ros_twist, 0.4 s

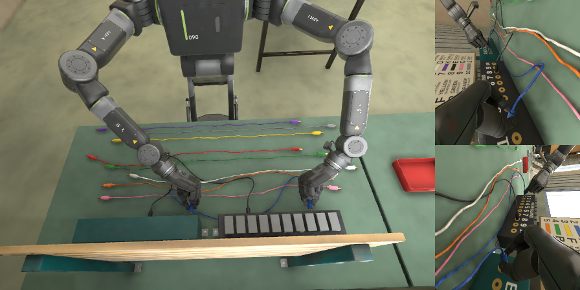R 633 -69 70, 72 2 -69, -1 100 2, 2, tips 15 35 124, 16 59 125, 7 45 63, -10 42 56, -22 42 51. L 638 323 68, 72 -3 -69, 3 100 -2, 3, tips 15 -33 125, 16 -57 126, 6 -45 62, -10 -43 56, -22 -41 51. Base. Camera 832 32 809, -50 -1 -87, 4 100 -3

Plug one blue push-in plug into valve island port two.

right_twist: {linear: {x: 0.007, y: -0.010, z: -0.020}, angular: {x: -0.02, y: 0.00, z: 0.00}}
right_gripper: {position: 0.000}
right_thumb: {thumb_x: 0.000, thumb_y: 0.000, thumb_z: 0.000}
right_index: {index_x: 0.000, index_y: 0.000, index_z: 0.000}
right_middle: {middle_x: 0.000, middle_y: 0.000, middle_z: 0.000}
right_ring: {ring_x: 0.000, ring_y: 0.000, ring_z: 0.000}
right_little: {little_x: 0.000, little_y: 0.000, little_z: 0.000}
left_twist: {linear: {x: 0.009, y: -0.003, z: -0.015}, angular: {x: 0.00, y: 0.00, z: -0.02}}
left_gripper: {position: 0.000}
left_thumb: {thumb_x: 0.000, thumb_y: 0.000, thumb_z: 0.000}
left_index: {index_x: 0.000, index_y: 0.000, index_z: 0.000}
left_middle: {middle_x: 0.000, middle_y: 0.000, middle_z: 0.000}
left_ring: {ring_x: 0.000, ring_y: 0.000, ring_z: 0.000}
left_little: {little_x: 0.000, little_y: 0.000, little_z: 0.000}
cmd_vel: {linear: {x: 0.000, y: 0.000}, angular: {z: 0.000}}
